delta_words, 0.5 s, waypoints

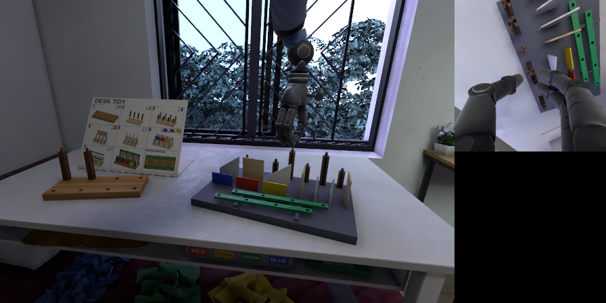R 215 204 759, -2 100 -6, -72 -5 -69, 27, tips 0 -25 177, 15 24 178, -15 24 178. Base. Camera 367, 0 31 95, 100 -1 0

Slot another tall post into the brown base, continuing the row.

R left 1 down 50 near 1 tipaway 0 open 1t500500500i500500500m500500500 B500500500
